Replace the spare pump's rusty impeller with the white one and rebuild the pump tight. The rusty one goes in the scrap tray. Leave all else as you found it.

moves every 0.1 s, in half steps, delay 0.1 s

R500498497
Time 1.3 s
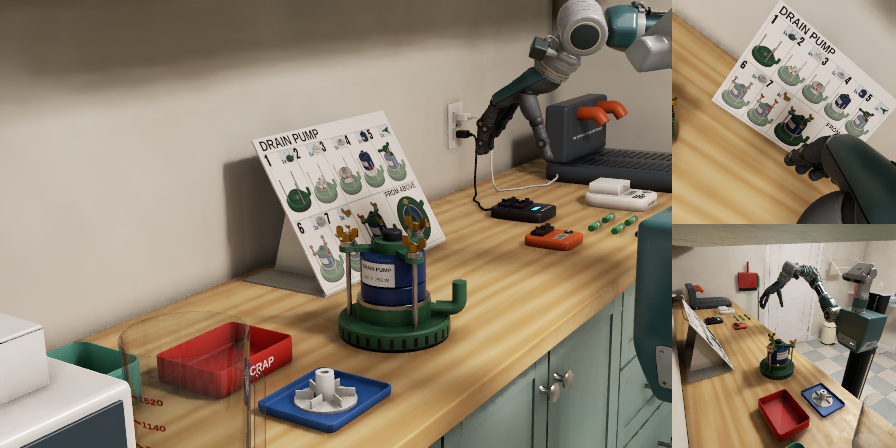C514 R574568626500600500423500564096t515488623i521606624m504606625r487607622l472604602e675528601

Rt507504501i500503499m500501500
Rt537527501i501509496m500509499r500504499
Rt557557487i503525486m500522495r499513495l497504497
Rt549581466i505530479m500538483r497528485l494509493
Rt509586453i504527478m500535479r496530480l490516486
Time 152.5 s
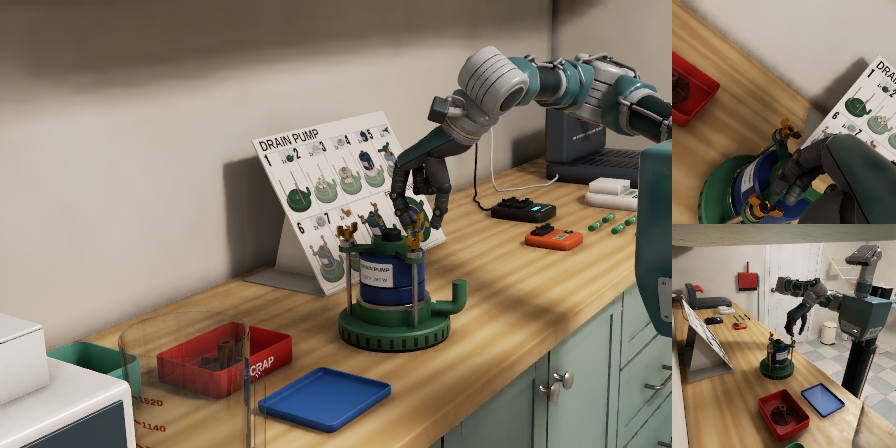C514 R532582576500600500423500563028t516525625i524569626m506568625r490540566l479539559e606543622

Rt549543477i503560482m499550499r496524546l496508530
Rt534556461i501556474m498573479r493575547l486542544
Rt501557456i500530481m498560474r492604511l479576522
Rt487538470i500511490r496578484l485572494
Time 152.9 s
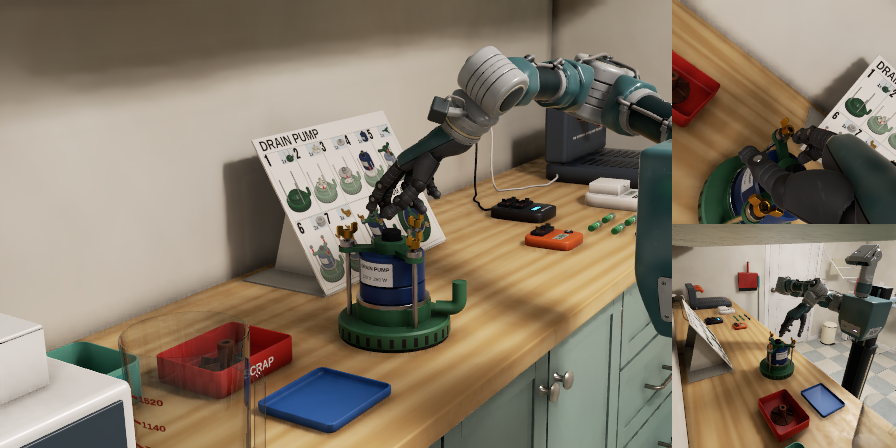C514 R532582576500600500423500563043t570577595i527634607m505634618r485588621l468562602e606543622

Rt491516486i500505495m500505496r500524487l495535487
Rt497501500i497493506m500493506r501501499l499511491
Rt499485510i491463524m499451521r501475514l500495503
Rt490471514i491430527m500409501r504433511l507461514
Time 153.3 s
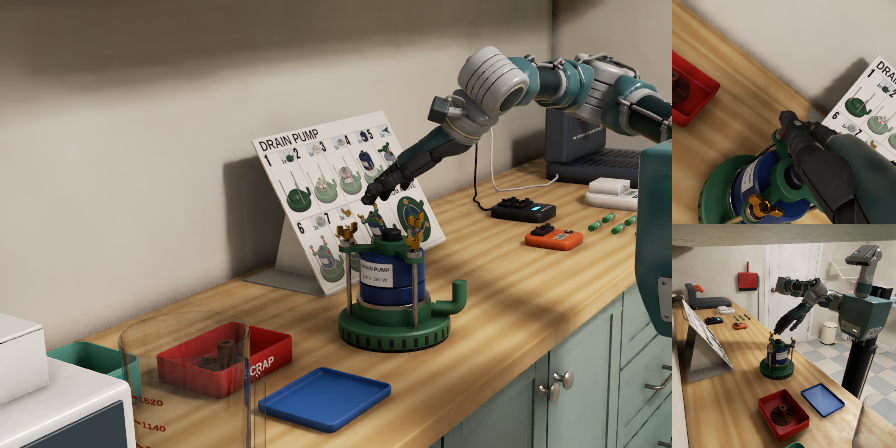C514 R532582576500600500423500563023t559601576i524635606m505644611r483637605l459618590e606543622

Rt478460509i496421513m501412467r506409477l516428495
Rt468459497i499450501m502448453r506432452l516433466
Rt475470493i501477496r503473454l505463461
Rt487484496i500495499l505492477
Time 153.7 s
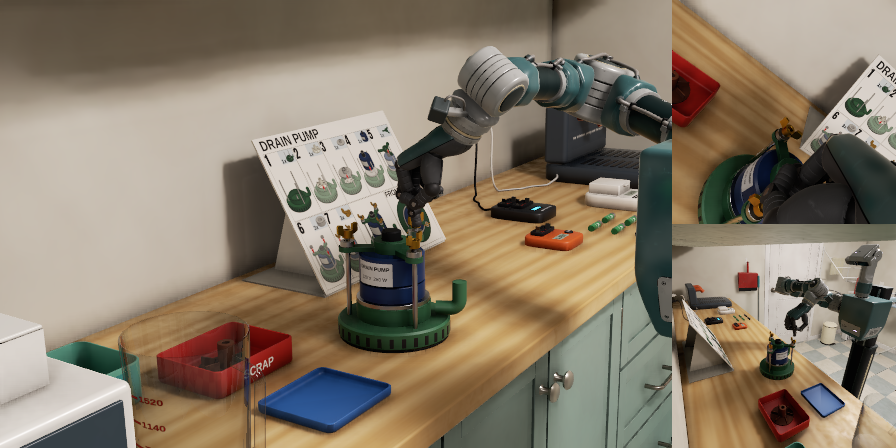C514 R532582576500600500423500563000t531556586i518551625m505545583r490541579l473540576e606543622

Rt492496495i499502501m501499494r500500493l504500493
R501502496t495498497i500499500l501501496
R506514492499500502500i500498499r500500499l501501496
R510526488t499498499m500500499e505508504
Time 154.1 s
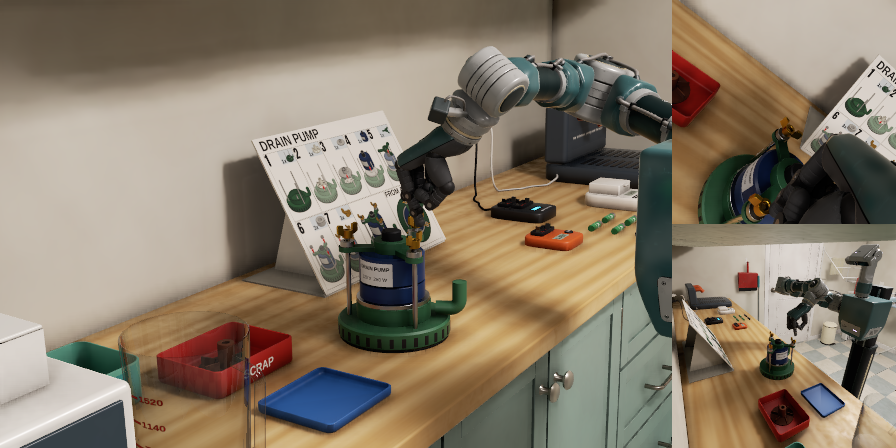C514 R532582575500600500423500563000t522545582i517549625m506544575r490540567l478539561e606543622

R508534491l500500499
R501532493t500500499
R483522489
R466508481
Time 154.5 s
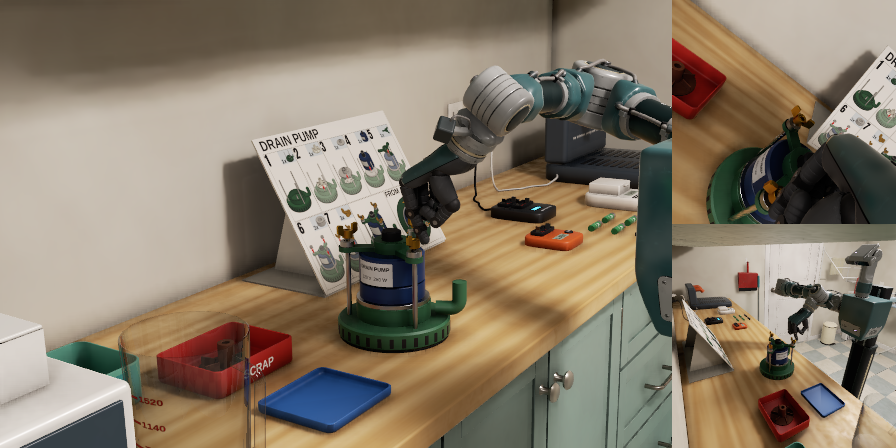C514 R533589574499600499423500563000t521544581i517548624m506544575r490540566l478539560e606546623

R457500495
R462500517i499504502
R479502537i499504502
R502500544
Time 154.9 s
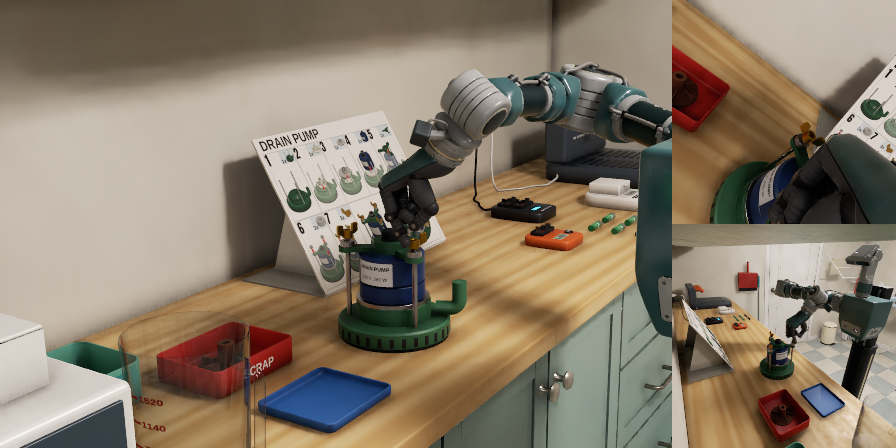C514 R525589575500600500422500563000t521544581i517546624m506544574r490540566l478539560e601547621

R527500533i500501500
R543500518
R545500494i500502501e531494510
R539500473i499503501
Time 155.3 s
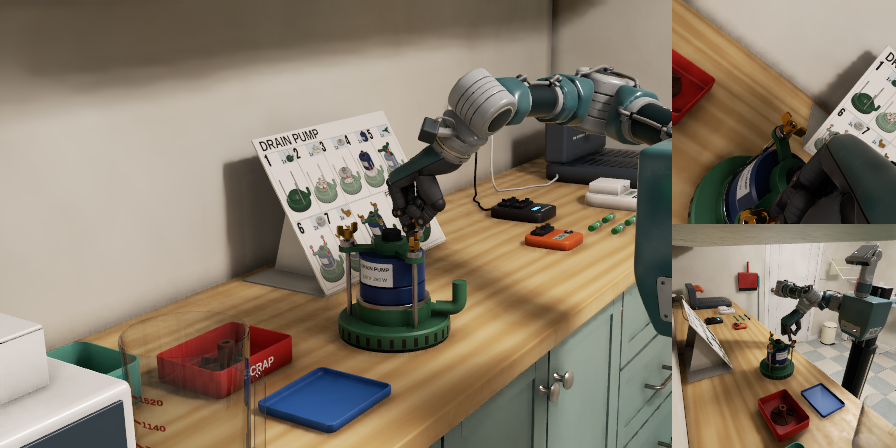C514 R530590581499600499423500563000t521544580i517547624m506544574r490540566l478539560e608548625

R521500454
R496498449i500498499
R473500458
R454498474i500496499
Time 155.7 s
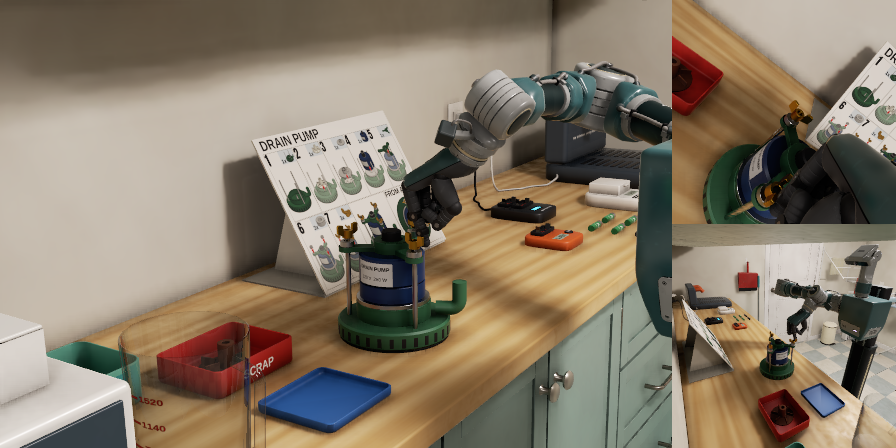C514 R534590575499600500423500564000t521544581i517549625m506544574r490540566l478539560e607546624

R453500502i500501500
R465500525i500501501
R488500542i499503501
R510500543
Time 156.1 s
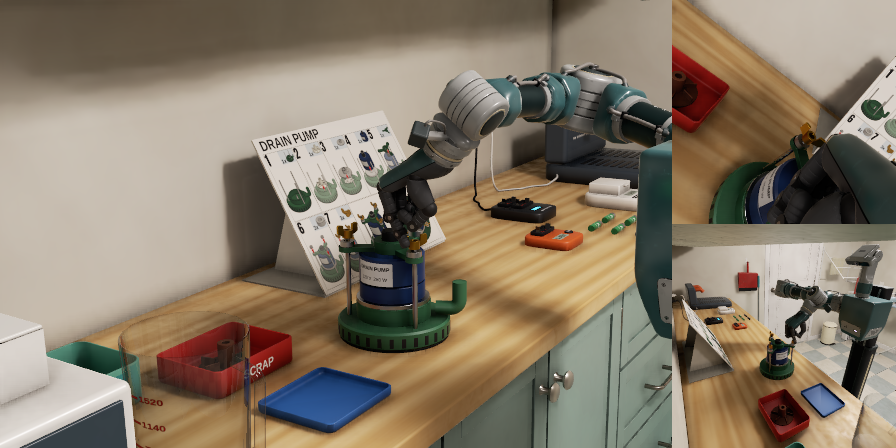C514 R525590576500600499423500563000t521544580i518544623m506544574r490540566l478539560e601547621

R532500530i499504501
R543500511e541498517
R546500487i499504501
R536500465i499504501
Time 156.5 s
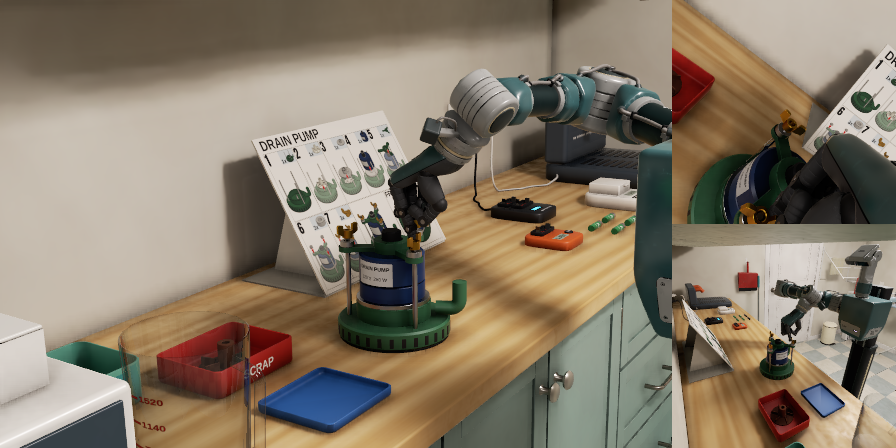C514 R531590581499600499423500563000t521544580i517547624m506544574r490540566l478539560e609548625

R512500452i499504501
R488500450
R466500463
R455500482i500502501
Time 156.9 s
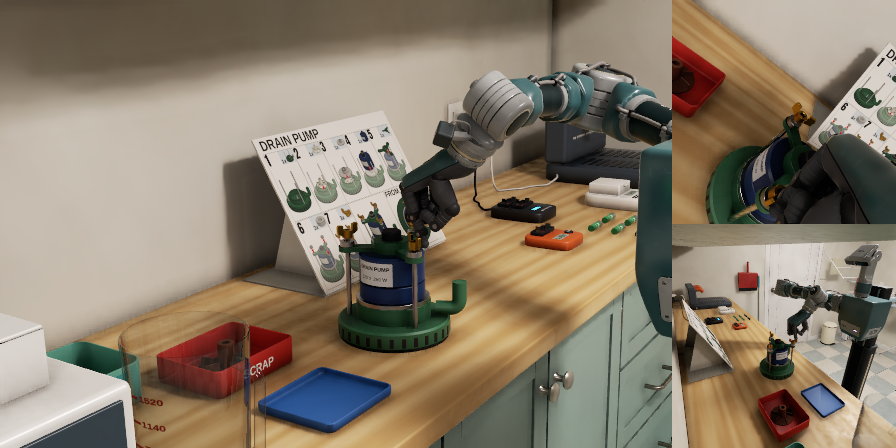C514 R533590574499600499423500564000t521544580i517549625m506544574r490540566l478539560e606547623

R457500511i499503501
R470500532
R495500543
R519500540e541502519
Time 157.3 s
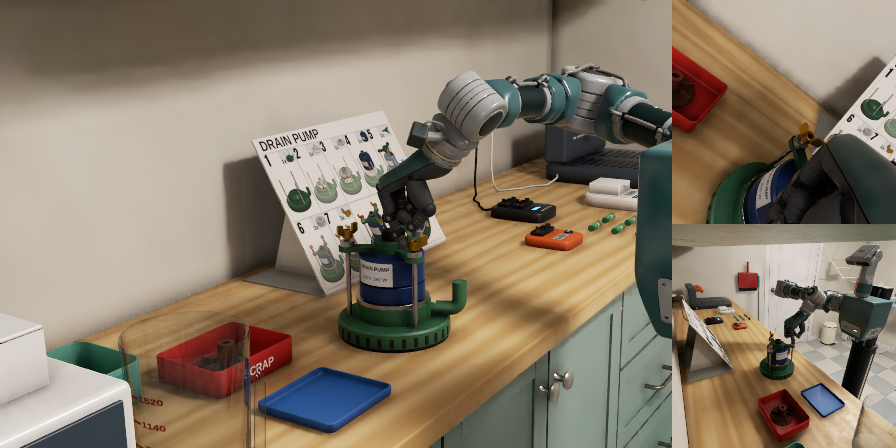C514 R525590577500600499423500563000t521544580i517548625m506544574r490540566l478539560e602547621

R539500523
R546500502
R541500477i500499500
R527500460
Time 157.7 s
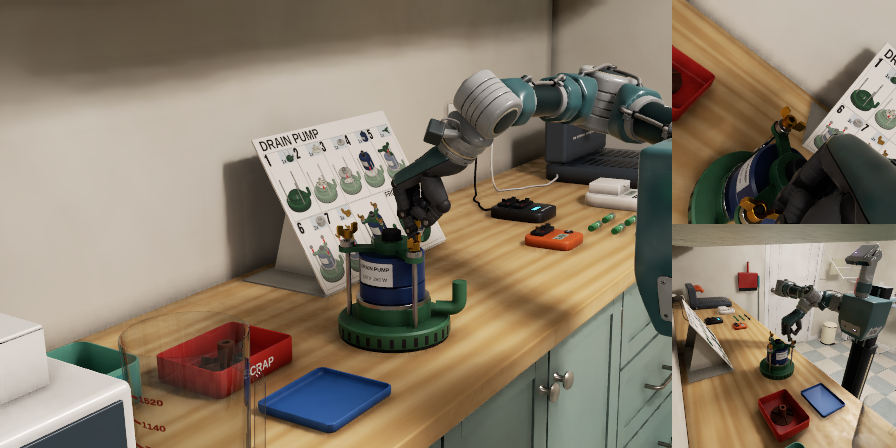C514 R532590581499600499423500563000t521544580i516553626m506544574r490540566l478539560e610548625

R502500452i500497499
R481500455i501493498
R459500468i501494498
R449500488i500497499
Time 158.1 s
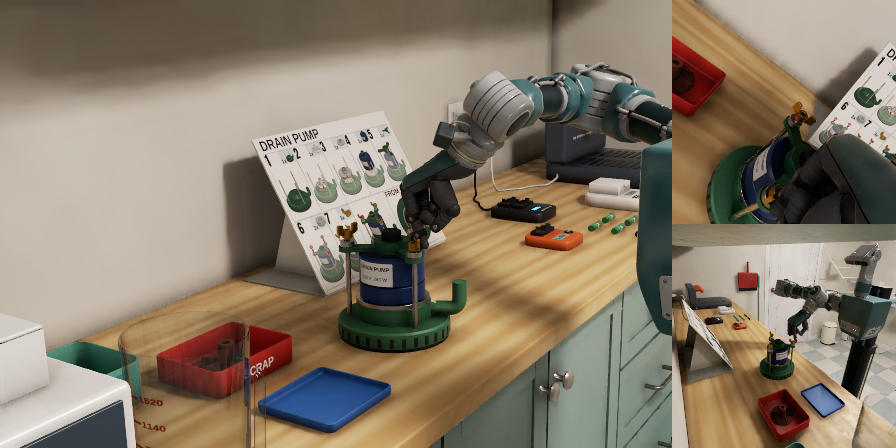C514 R533590574499600499423500564000t521544580i517548625m506544574r490540566l478539560e605547623

R459502517i500499500
R477500539i500502501e518500507
R505500546
R526498538
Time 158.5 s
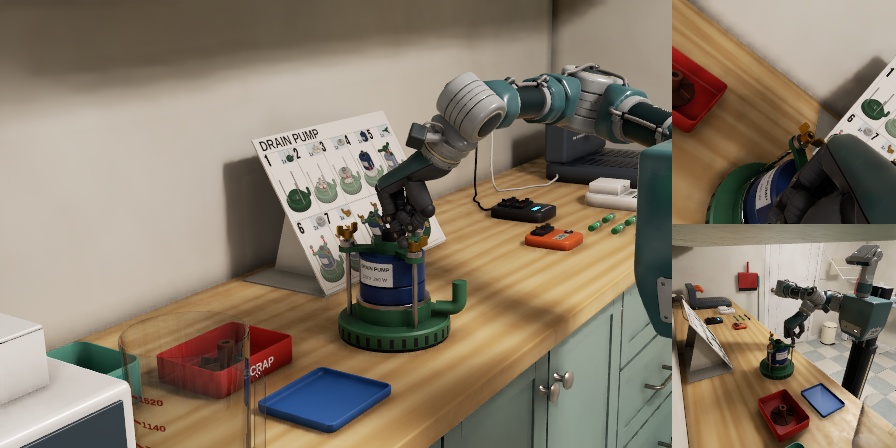C514 R525590577500600499422500563000t521544580i518544623m506544574r490540566l478539560e602547622

R541500517i499503501
R546500495i499503501
R538500472
R522500456
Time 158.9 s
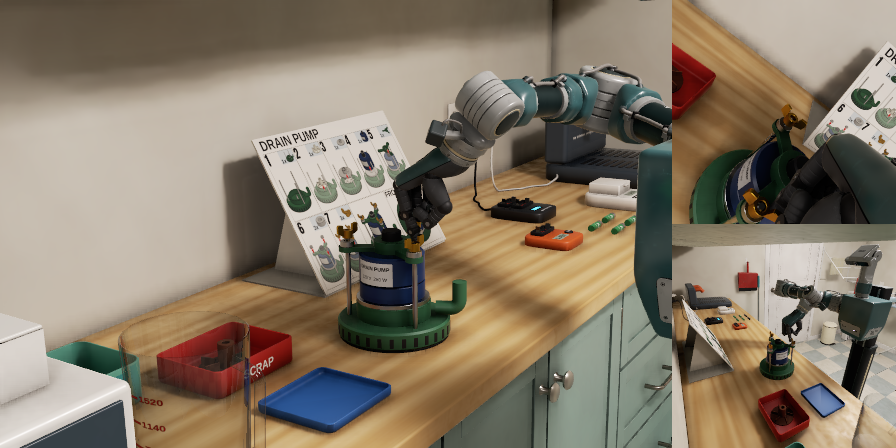C514 R533591580499600499423500563000t521544580i517551626m506544574r490540566l478539560e610548625

R495500451
R473500458
R456498478i500496499
R453500499i500498499
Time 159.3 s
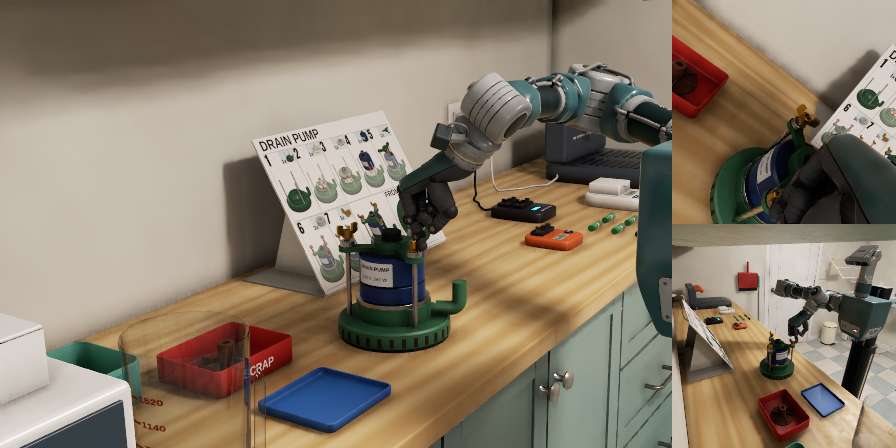C514 R532590573499600499423500564000t521544580i517547624m506544574r490540566l478539560e604547622

R469500508
Ri499503501
hold
Ri499505502
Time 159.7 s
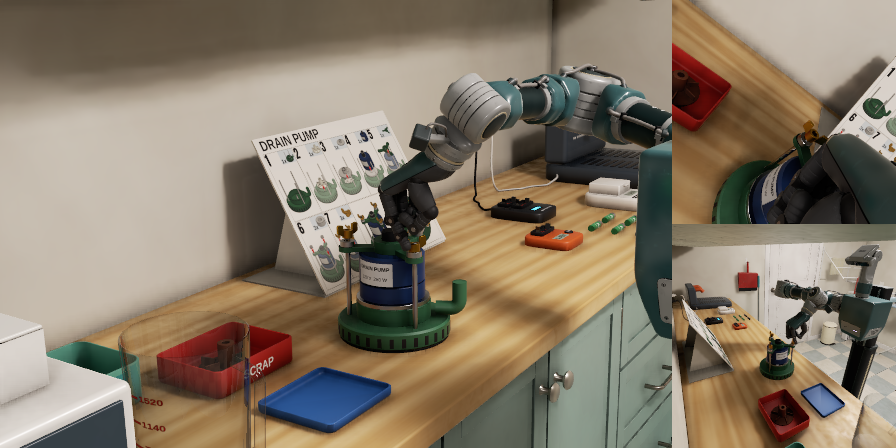C514 R526590574500600499422500563000t521544580i518544623m506544574r490540566l478539560e601547621

R501498498
R501480498i499504502
R499462502e505474497
R484456515
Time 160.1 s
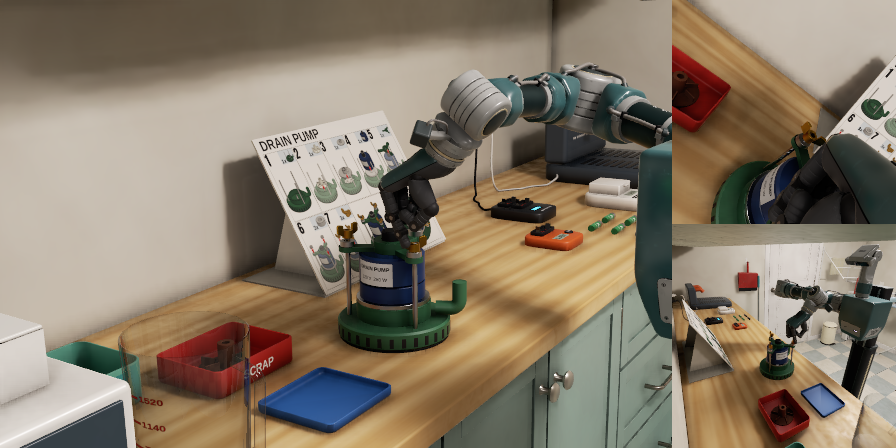C514 R526588574500600499422500563000t521544580i517546624m506544574r490540566l478539560e601547621

R467464532i499503501
R446478554i500501500
R433488569
R427496577
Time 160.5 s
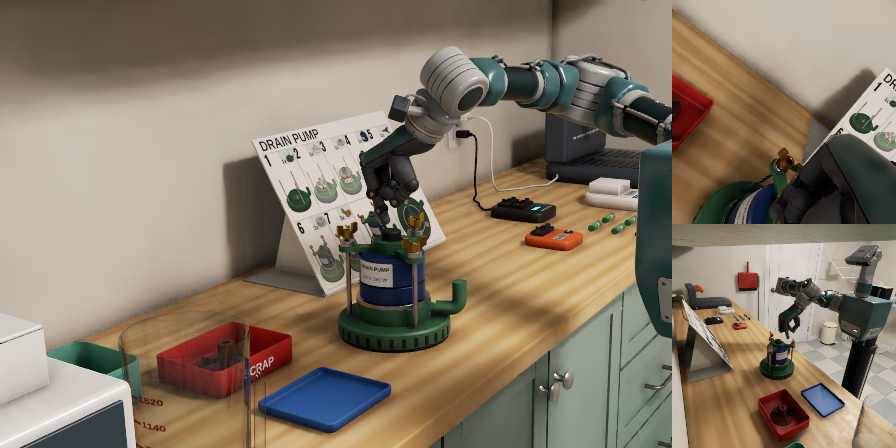C514 R518582583500600499423500563000t521544580i517548624m506544574r490540566l478539560e601544620

R428498575i500499500e484508494
R442504558i500498500e487504494
R461506540i500499500e488508495
R482506518i500501500
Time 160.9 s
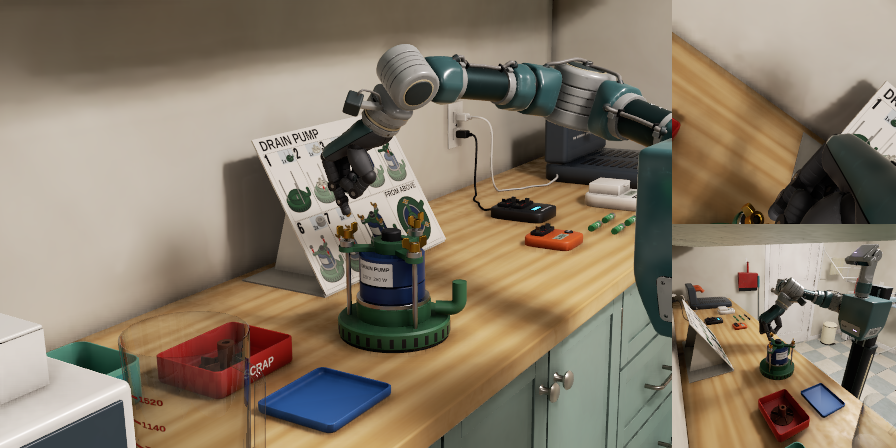C514 R505583597500600499423501563000t521544580i517547624m506544574r490540566l478539560e599545619

hold
hold
Ri500502501
Ri500502501
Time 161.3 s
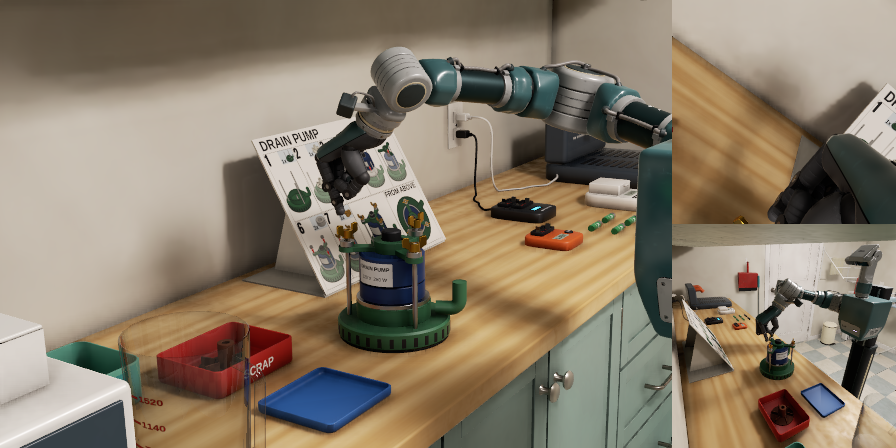C514 R504583599500600500423500563000t521544580i518546624m506544574r490540566l478539560e598546619

hold
R498506496
R497518495
R497528492501500498500
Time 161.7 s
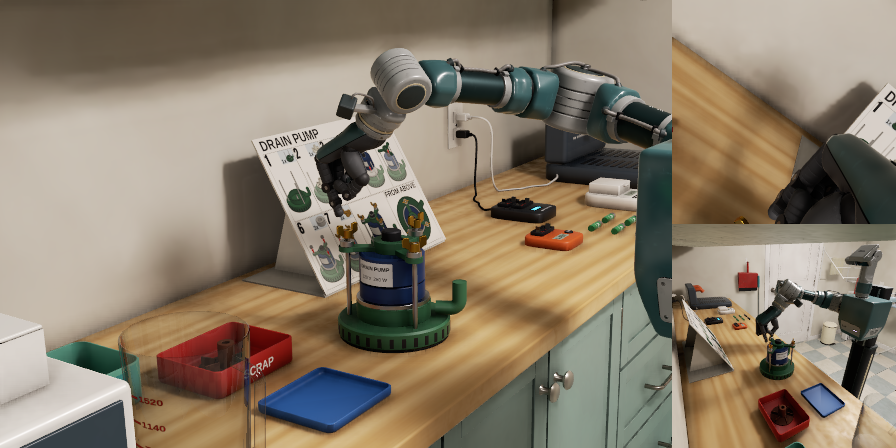C514 R503584599500600500423500563000t521544580i518548625m506544574r490540566l478539560e598547619

R500530494
R510524498
R530512502
R542502494
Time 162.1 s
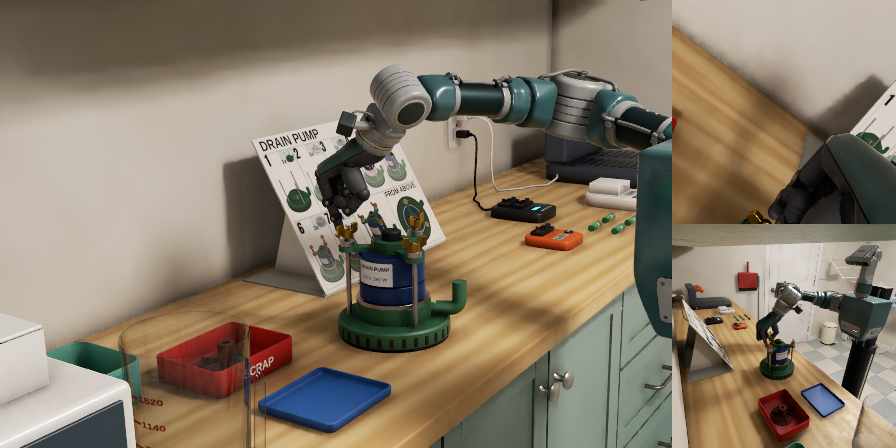C514 R504589598500600500423500563000t521544580i518548625m506544574r490540566l478539560e598549620

R539498476
R521500460
R498500451e481492489
R477500456i500495498e469490481
